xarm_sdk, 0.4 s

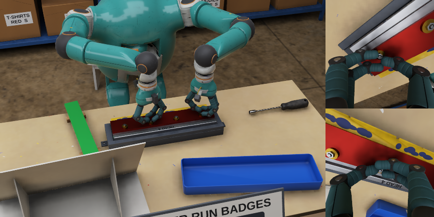R 600 -57 60, 0 2 -100, -40 92 1, 0, tips 0 -10 129, 12 0 126, -12 11 131. L 602 129 60, 0 0 -100, -60 -80 0, 0, tips 0 11 129, 12 -10 131, -12 0 126. Base. Camera 1699 -270 1021, -76 18 -63, 23 97 -1
right.set_servo_cartesian([599.8, -57.4, 60.4, 179.1, 0.4, -156.5])
right.set_gripper_position(0)
right.move_thumb(0.0, -10.2, 129.5)
right.move_index(11.5, 0.2, 125.7)
right.move_middle(-11.5, 10.6, 131.2)
left.set_servo_cartesian([601.9, 129.1, 59.9, 180.0, 0.2, -36.9])
left.set_gripper_position(0)
left.move_thumb(0.0, 10.6, 129.2)
left.move_index(11.5, -10.3, 131.2)
left.move_middle(-11.5, 0.1, 125.9)
base.move(0.0, 0.0, 0.0)

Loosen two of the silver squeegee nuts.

right.set_servo_cartesian([603.4, -59.9, 60.7, 180.0, 0.9, -106.1])
right.move_thumb(0.0, 1.8, 121.7)
right.move_index(11.5, -2.3, 125.5)
right.move_middle(-11.5, -3.4, 124.3)
left.set_servo_cartesian([601.4, 124.6, 59.3, 180.0, 0.2, 13.3])
left.move_thumb(0.0, -3.6, 120.5)
left.move_index(11.5, 5.6, 122.5)
left.move_middle(-11.5, 3.5, 124.6)
base.move(0.1, 0.0, 0.0)
